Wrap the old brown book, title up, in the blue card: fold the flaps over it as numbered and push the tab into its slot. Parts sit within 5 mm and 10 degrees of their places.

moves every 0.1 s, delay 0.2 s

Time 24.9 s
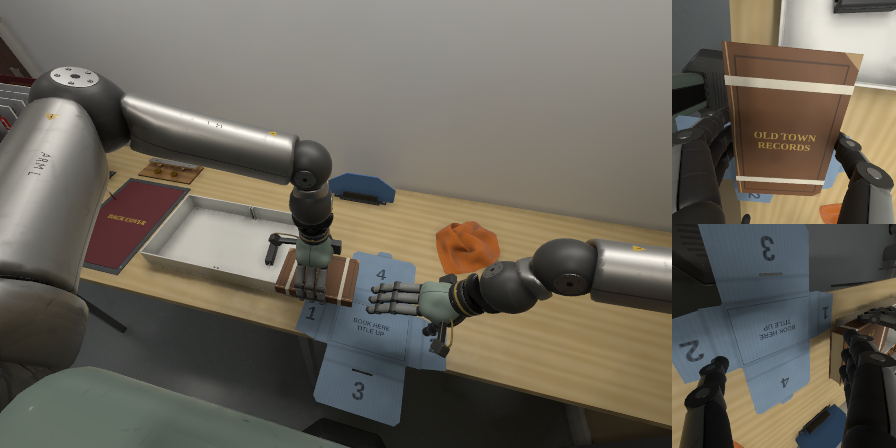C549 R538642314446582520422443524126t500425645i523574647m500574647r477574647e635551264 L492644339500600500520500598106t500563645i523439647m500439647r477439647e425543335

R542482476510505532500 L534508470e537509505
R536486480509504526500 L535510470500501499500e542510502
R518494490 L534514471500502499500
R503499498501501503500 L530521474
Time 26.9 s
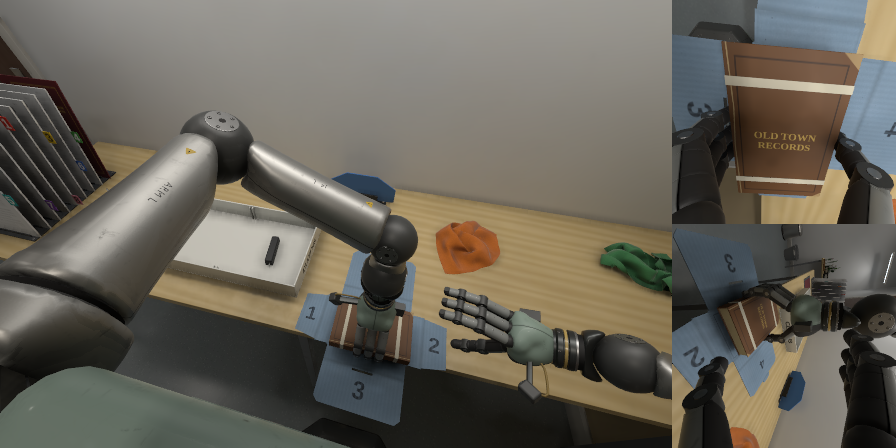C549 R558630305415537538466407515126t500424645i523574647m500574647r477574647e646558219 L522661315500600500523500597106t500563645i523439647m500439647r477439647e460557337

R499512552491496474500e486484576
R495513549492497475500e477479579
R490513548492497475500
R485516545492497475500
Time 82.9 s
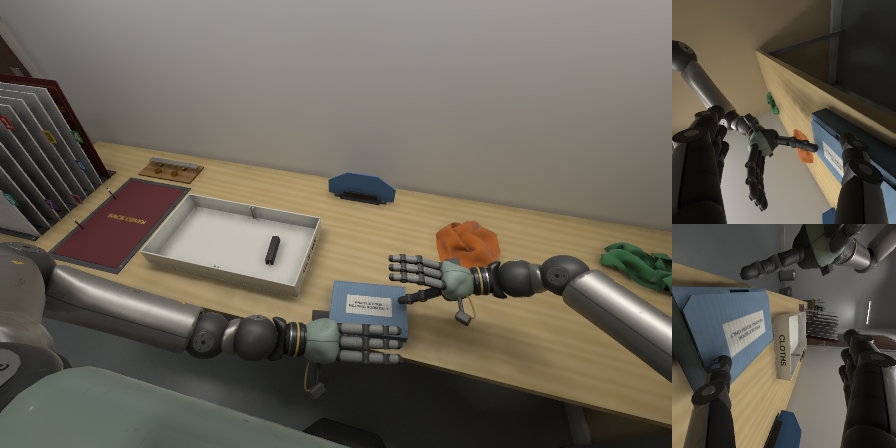C549 R539642333405529510471404503126t500428647i523574647m500574647r477574647e628594254 L521645301595531507469588535126t500576645i523426647m500426646r477426647e386587304

R500490498500500500500t500490495 L478482497492500506500
R504481496500500498500t500492496 L474478500491499507500
R509474495500500496500t500500499 L472479504491498507500
R515471494500500493500t500504502 L469481509492498508500
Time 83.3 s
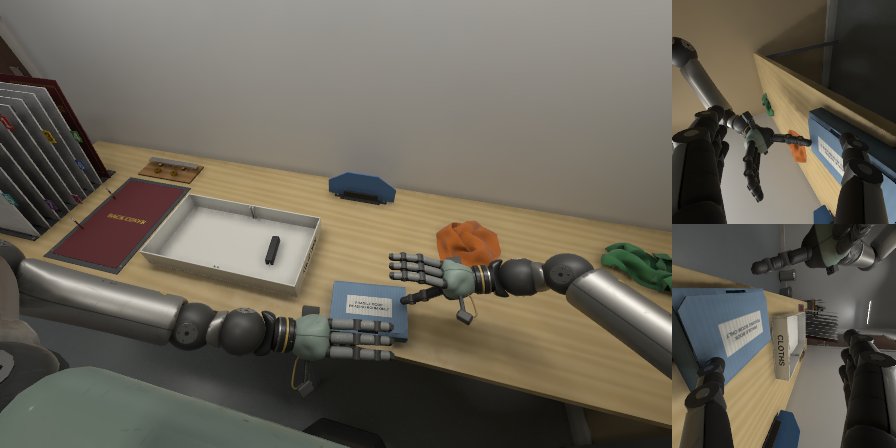C549 R540638331405531510469405504126t500419643i523574647m500574647r477574647e630592252 L513639300592538504462589526126t500576645i523426647m500426646r477426647e378577299

R522470493499501491500t500505503 L467482512493498508500
R530470492499502491500t500504502e518470487 L465483515493498508500
R535471491499502491500e517470485 L464484516493498508500
R523482493 L478490509495499505500
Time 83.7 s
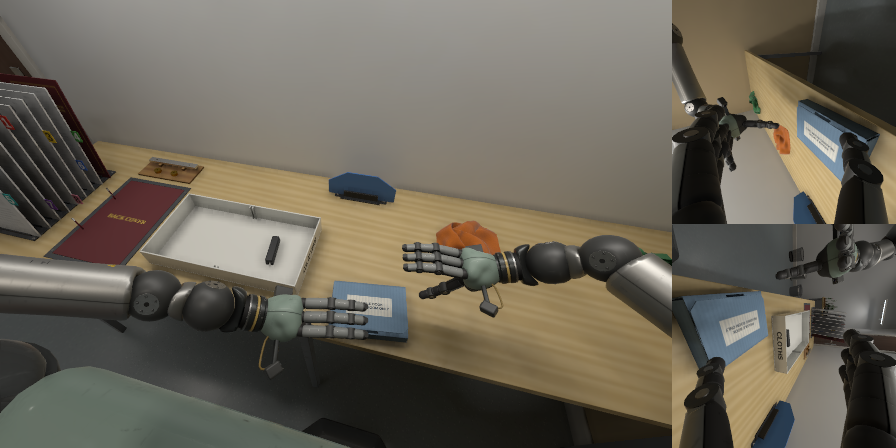C549 R548627329409541511460409505126t500422644i523574647m500574647r477574647e635585249 L500632305588548503452586515126t500576645i523426647m500426646r477426647e371566292

R508493497500500498500 L492496503
L499500501500500500500
hold
hold
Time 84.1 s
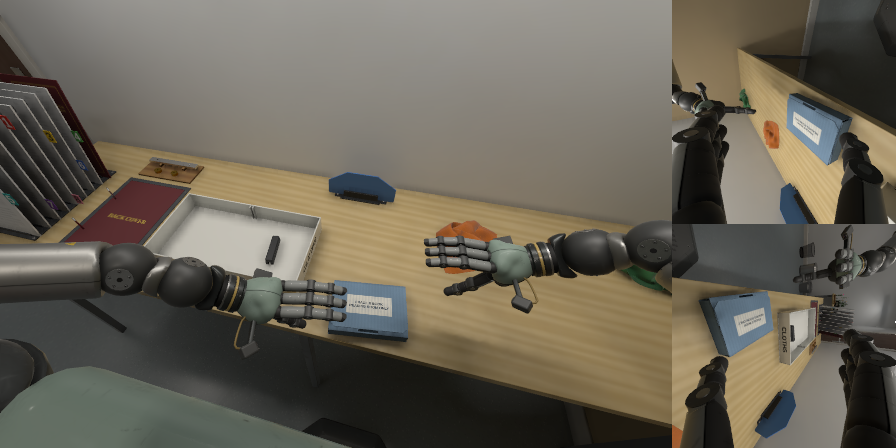C549 R556621328413547512453412506126t500424645i523574647m500574647r477574647e640577245 L492628309585553501447584509126t500576645i523426647m500426646r477426647e366558285

hold
hold
hold
hold
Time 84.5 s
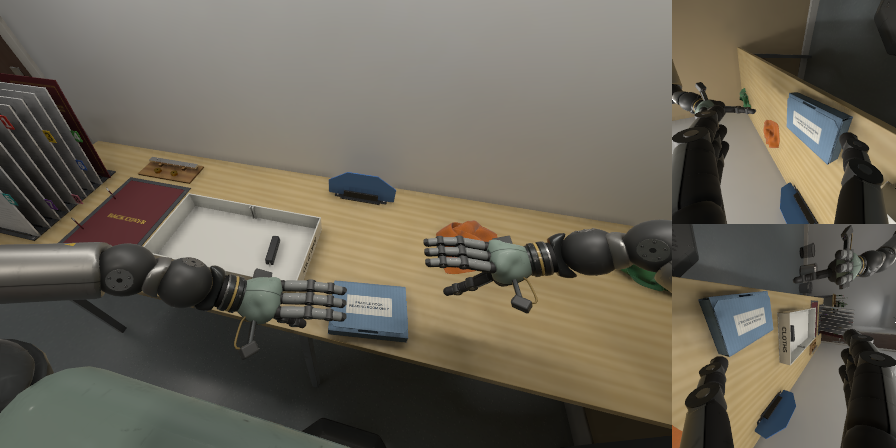C549 R555621327413547512453412506126t500424645i523574647m500574647r477574647e640577245 L492629309585553502447584509126t500576645i523426647m500426646r477426647e366558285

hold
hold
hold
hold
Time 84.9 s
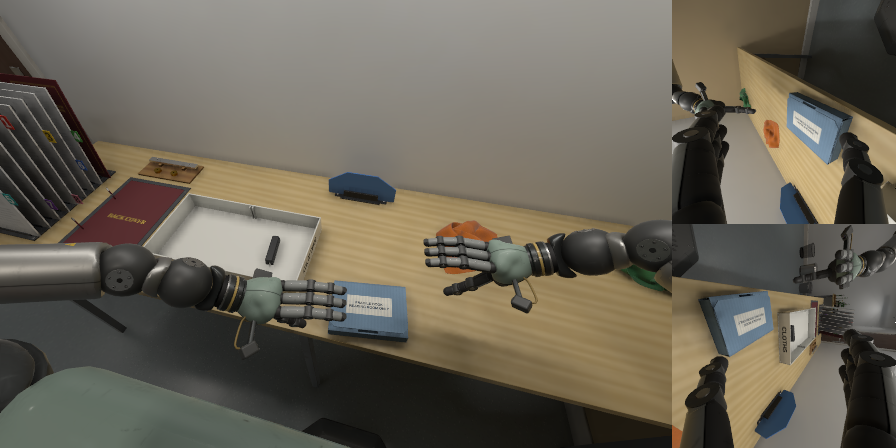C549 R556621328413547512453412506126t500424645i523574647m500574647r477574647e640577245 L492629309585553502447584509126t500576645i523426647m500426646r477426647e366558285

hold
hold
hold
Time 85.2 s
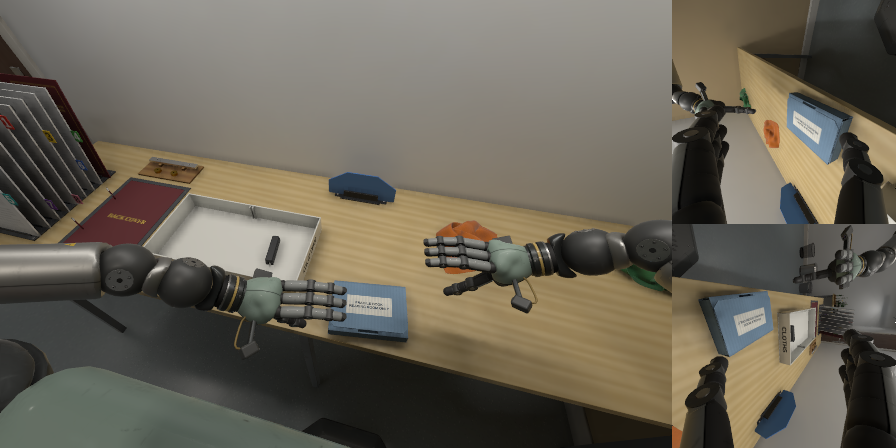C549 R555621328413547512453412506126t500424645i523574647m500574647r477574647e640577245 L492629309585553502447584509126t500576645i523426647m500426646r477426647e366558285

hold
hold
hold
hold
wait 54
done
